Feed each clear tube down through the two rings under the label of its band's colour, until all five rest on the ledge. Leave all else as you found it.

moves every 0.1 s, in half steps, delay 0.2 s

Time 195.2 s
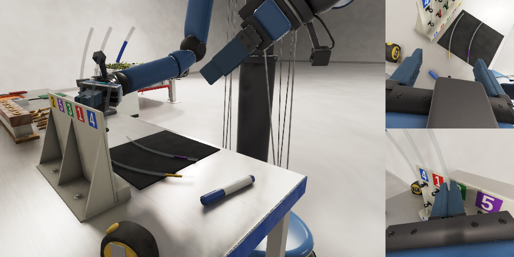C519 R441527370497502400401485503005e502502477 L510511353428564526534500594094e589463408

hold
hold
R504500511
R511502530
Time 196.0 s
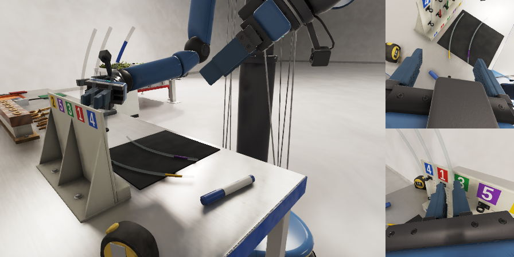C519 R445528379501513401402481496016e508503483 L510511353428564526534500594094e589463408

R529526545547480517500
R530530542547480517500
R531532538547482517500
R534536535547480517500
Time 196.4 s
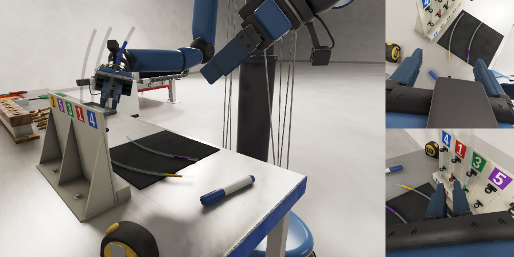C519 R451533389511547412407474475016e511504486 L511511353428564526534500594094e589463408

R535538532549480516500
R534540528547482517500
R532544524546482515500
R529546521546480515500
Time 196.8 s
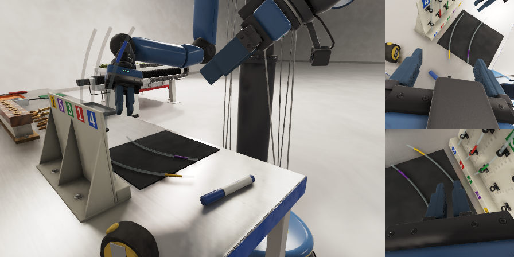C519 R459541396513576436416475453016e512504485 L511511353428564526534500594094e589463408

R527546516547480517500
R526548514547482517500
R524552513546482515500
R518554508546480515500
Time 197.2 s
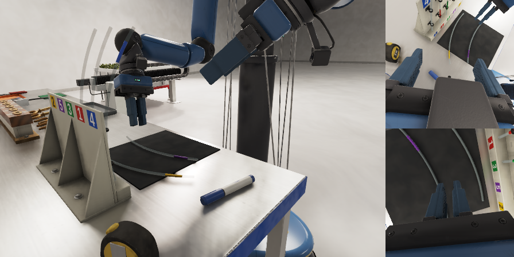C519 R465552400509595469427485434016e510503481 L510511353428564526534500594094e589463408

R515550505539484514500
R510540505525490510500
R503528503513494506500
hold
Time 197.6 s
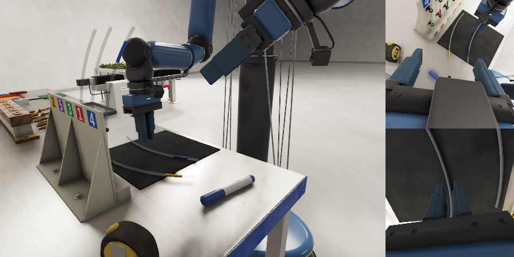C519 R468563402501600498436499423016e507502473 L511511352428564526534500594094e589463408

hold
R503498501500500500500
hold
R500506500
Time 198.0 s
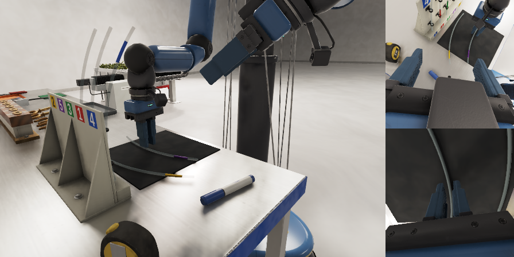C519 R468565402500600500437500423016e507502472 L511511353428564526534500594094e589463408

R501518502
R503522501
R503518501
R501510502
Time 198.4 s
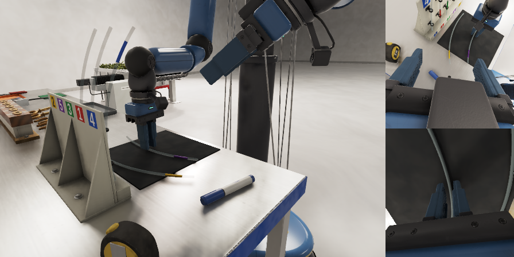C519 R469568402500600500437500423016e507502472 L511511352428564526534500594094e589463408

R500504500
R500502500
hold
hold
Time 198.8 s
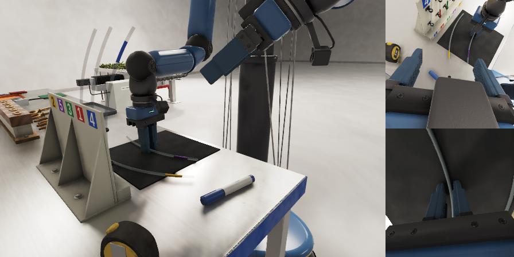C519 R469569402500600500437500423016e507501472 L511511353428564526534500594094e589463408

R500502500500500500484
hold
hold
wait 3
R501490502
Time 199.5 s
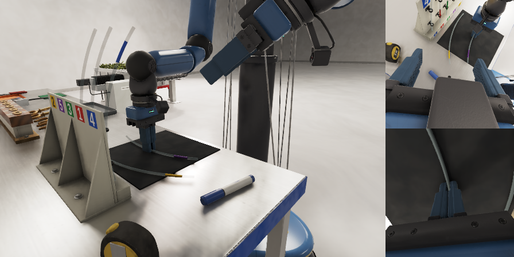C519 R469569402500600500437500423005e507502472 L511511353428564526534500594094e589463408

R501470502
R497442499490504497500
R492418496471510491500
R488404496457514488500
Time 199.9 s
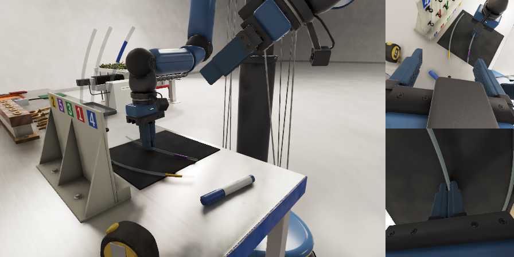C519 R469564402500600499436499423005e508502473 L510511352428564526534500594094e589463408

R486402497452516485500
R481402494450518486500
R477404489450520484500
R471406485450520484500
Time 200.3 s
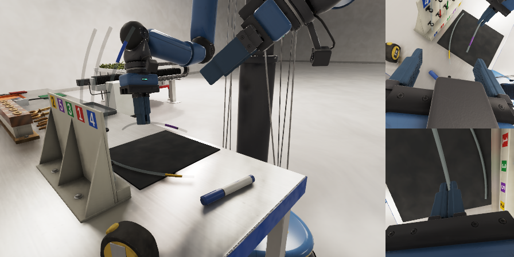C519 R466544401507594467427482434005e511503483 L511511353428564526534500594094e589463408

R469410484450520486500
R465412481450520486500
R461414480450522486500
R456416478450522486500
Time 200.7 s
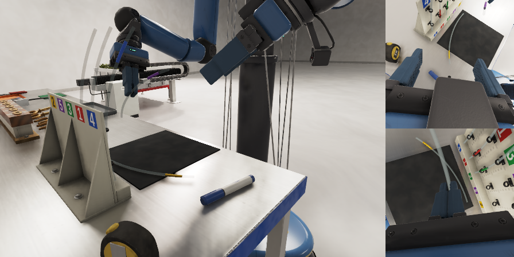C519 R459523398509574433416470455005e513504486 L511511352428564526534500594094e589463408

R452420473450522486500
R445430465450524486500
R440440458450524486500
R442454457455522487500
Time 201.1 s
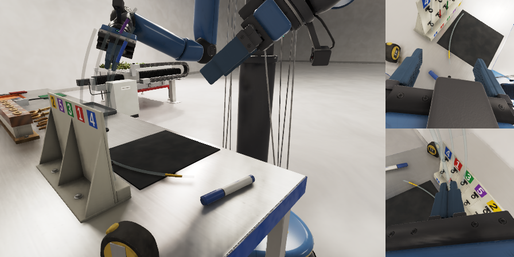C519 R449505392502543410407468482005e512504486 L511511353428564526534500594094e589463408

R449472459462520490500
R459486464475514494500
R468498471486508497500
R481500482
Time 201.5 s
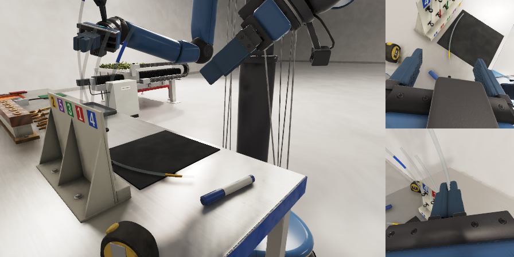C519 R437496383490513401403475506005e508503484 L510511353428564526534500594094e589463408

hold
R499500498
hold
hold
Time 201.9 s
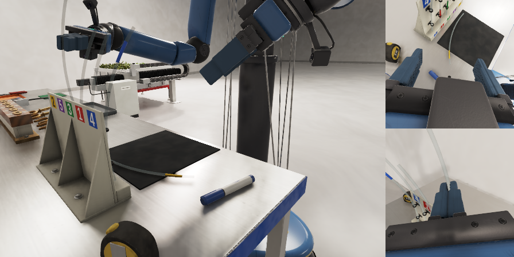C519 R433496380488509401403476510005e506503482 L510511352428564526534500594094e589463408

hold
R498498494
R498498488
R497498486
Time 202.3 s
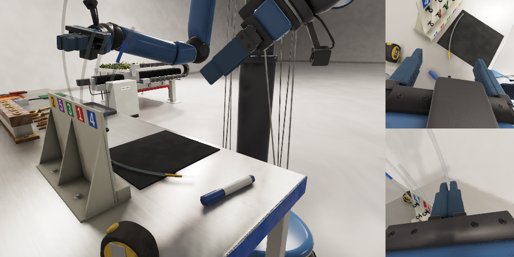C519 R433496379488509401403476510005e505503482 L511511353428564526534500594094e589463408

R495500487
R497510492
R502520499498500501500
R508532510492500503500
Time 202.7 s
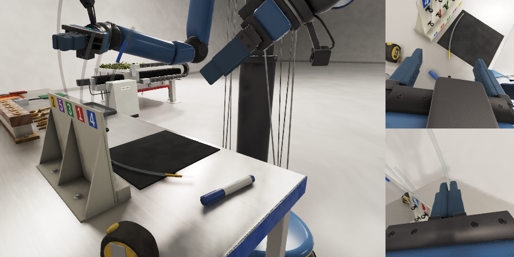C519 R432496376488509401403476510005e504502480 L511511353428564526534500594094e589463408

R511540517487498505500
R509544520483498506500
R507542519483498506500
R504538511491498503500
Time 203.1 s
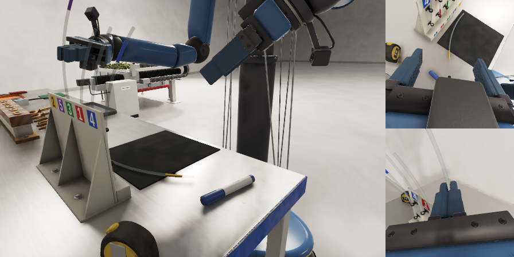C519 R434504379489502401404474510005e507503483 L511511353428564526534500594094e589463408

R501528504496500501500
R500514500
R500504500
hold
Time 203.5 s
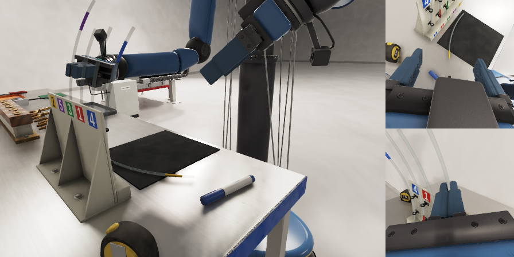C519 R434511381489495401405473512005e507503483 L510511353428564526534500594094e589463408

hold
hold
R500506500
R498510501501500497500
R498514501
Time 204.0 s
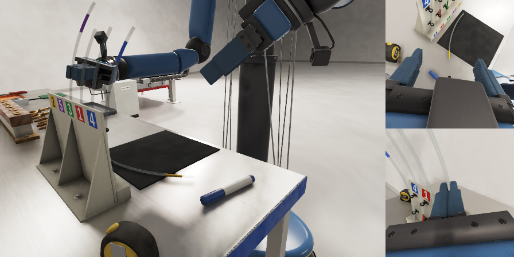C519 R434512381489495401405473512005e507503483 L511511353428564526534500594094e589463408

R498518501
R496520499501500497500
R494524500500500494500
R494532500499500492500
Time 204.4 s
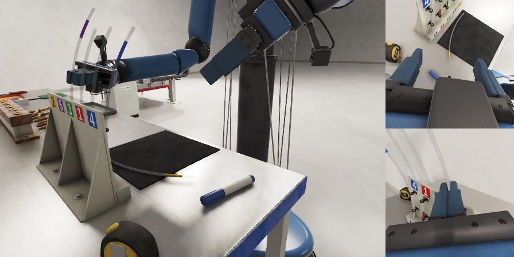C519 R434515381489496401404474512005e506503482 L511511353428564526534500594094e589463408

R491536499501500491500
R492530501501500491500
R496520501502500493500
R498510501
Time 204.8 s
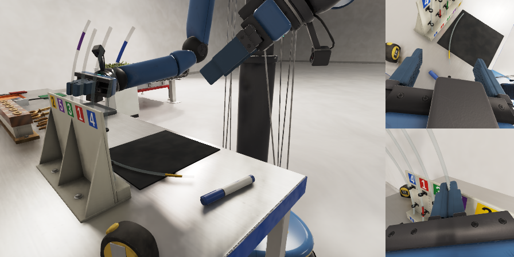C519 R432522380489496401403480512005e503502480 L511511353428564526534500594094e589463408

hold
hold
hold
R500500500499500498513
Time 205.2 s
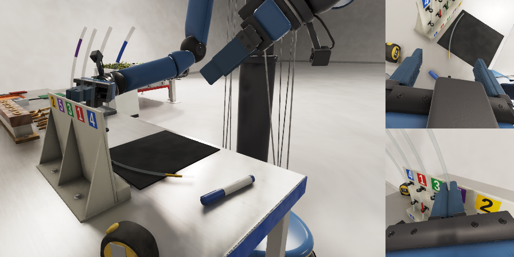C519 R432524380489497401402482511005e502502480 L511511353428564526534500594094e589463408

hold
hold
hold
R503498503
R509500520501500502500
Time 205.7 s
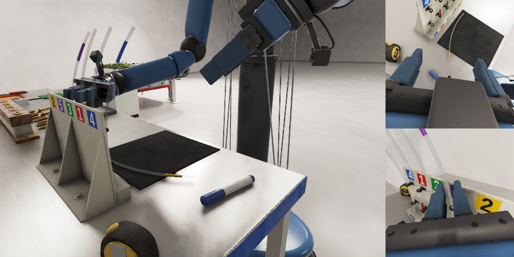C519 R432525380489497401402483511018e502502480 L510511353428564526534500594094e589463408

R520504537503498503500
R530510542520488510500
R540518539538478516500
R544526529547476519500
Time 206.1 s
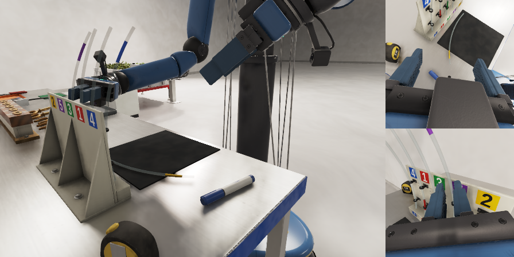C519 R435526386491501400402481509018e507503484 L510511352428564526534500594094e589463408

R544532516547476519500
R546538503547476519500
R544540493547476519500
R541538485547476519500
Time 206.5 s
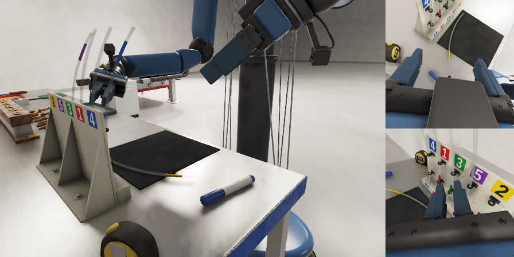C519 R444532391506534406407468482018e510503486 L511511353428564526534500594094e589463408

R538540482548476521500
R536542481548476521500
R534540477547476519500
R531542474547476519500
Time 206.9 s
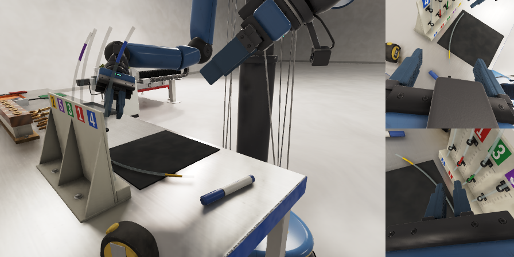C519 R454541388513567427418466454018e507503481 L511511353428564526534500594094e589463408

R528544473547476519500
R524544472547476519500
R521544471547476519500
R516546473547476519500
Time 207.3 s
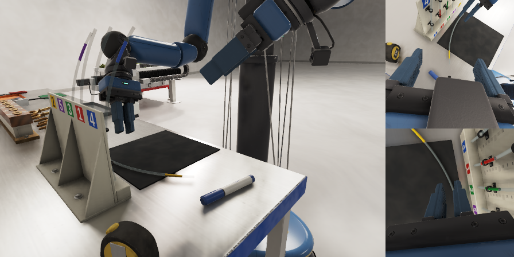C519 R460551382512590459433477429018e501500467 L510511353428564526534500594094e589463408

R510548475545476518500
R505542479533482514500
R499532485520490510500
R498516494510496505500
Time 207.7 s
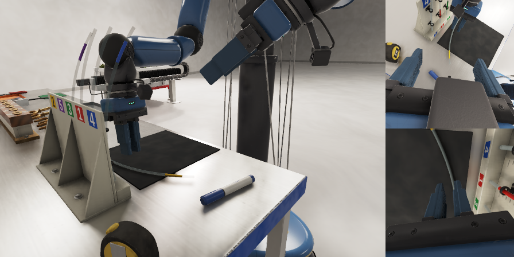C519 R463562376503600494450496414018e497492449 L511511352428564526534500594094e589463408

hold
hold
hold
R501512502
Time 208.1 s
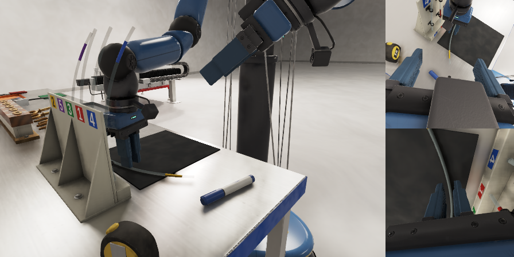C519 R463565374500600501453501412018e496489445 L511511352428564526534500594094e589463408

R501524502
R501522502
R500514500
R501508502
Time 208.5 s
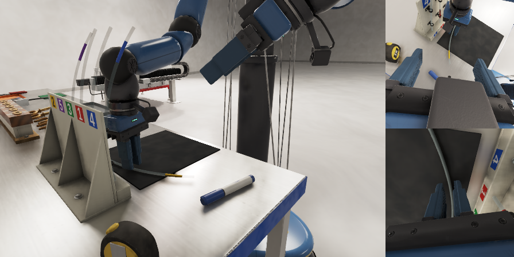C519 R463568375500600500452501412018e496489444 L511511353428564526534500594094e589463408

R501502502
hold
hold
R500502500500500500482
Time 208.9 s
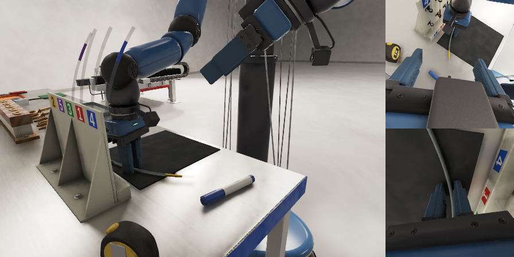C519 R463569375500600500452500412018e496489444 L511511353428564526534500594094e589463408

hold
hold
hold
hold
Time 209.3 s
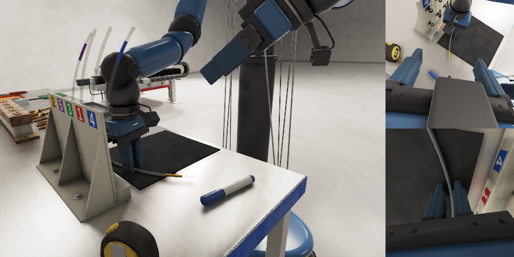C519 R463569375500600500452500412007e496489444 L511511353428564526534500594094e589463408

hold
R501492502
R505472507
R507448512492502496500
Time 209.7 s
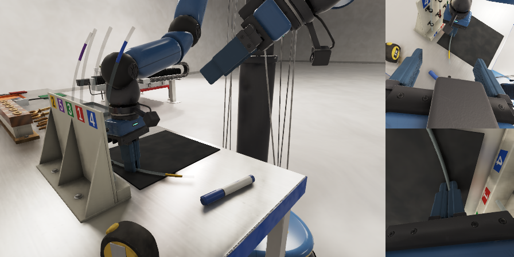C519 R463569375500600500452500412005e496489445 L511511353428564526534500594094e589463408

R505428519478504491500
R501416525465506487500
R494408530458508483500
R486406531454512478500
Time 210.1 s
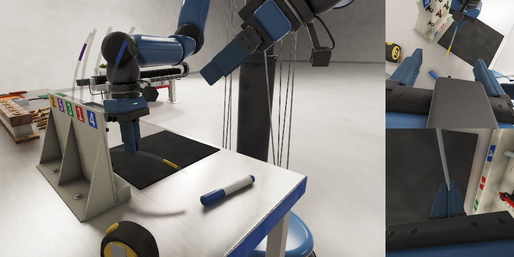C519 R464554378506599484450489414005e499496458 L511511352428564526534500594094e589463408

R479408531453514477500
R474412529453516477500
R467414527455518476500
R463416526458522477500
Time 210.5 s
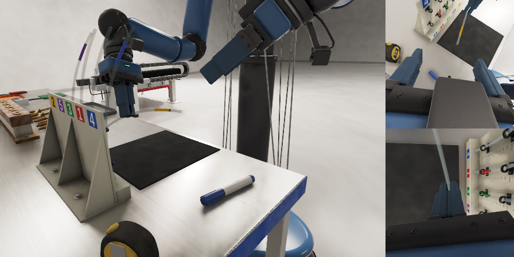C519 R460533385517585450438470428005e502501473 L510511353428564526534500594094e589463408

R459420528458526477500
R456426526458528479500
R451430524458530479500
R447434519461532480500
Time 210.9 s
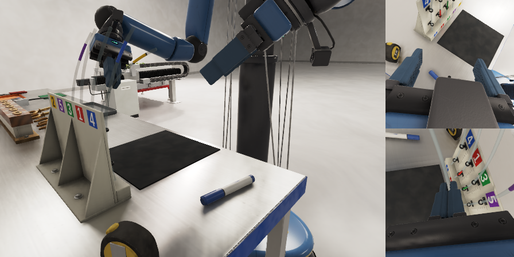C519 R451516391518561423420463452005e504502480 L511511352428564526534500594094e589463408

R445440513462534482500
R443446506462534484500
R438454499462536484500
R438462493465536485500
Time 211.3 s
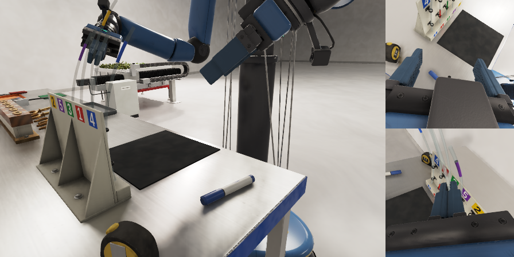C519 R439502394503534406407466485005e506503484 L511511353428564526534500594094e589463408

R444474486469530490500
R455486480476524492500
R465496479487514494500
R476500481496506499500
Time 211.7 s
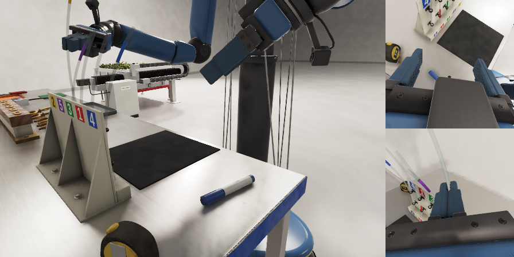C519 R426496392483511402404475514005e507503485 L511511353428564526534500594094e589463408

hold
R497500499
hold
hold
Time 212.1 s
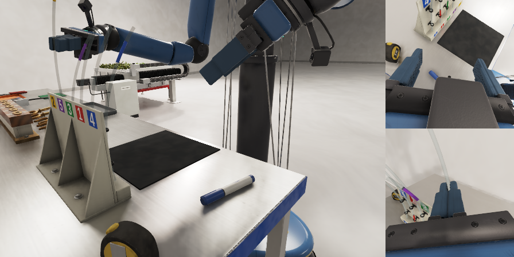C519 R423496389480509402405476517005e505503483 L510511352428564526534500594094e589463408

hold
hold
hold
hold
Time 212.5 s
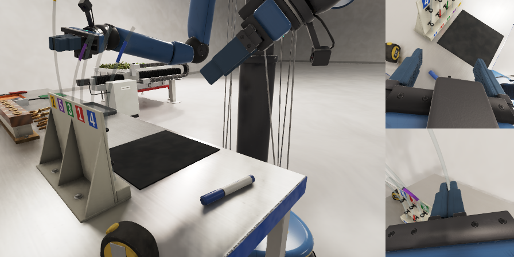C519 R423496389480509402405476517005e505503483 L511511353428564526534500594094e589463408

hold
R501506497
R500512494
R501518496
R502524499
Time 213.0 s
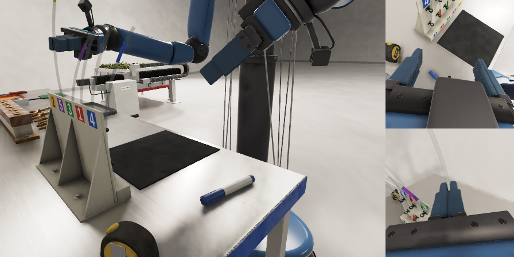C519 R423497389480509402405476517005e505503483 L511511353428564526534500594094e589463408

R502534499
R502544499
R503548501
R503548501
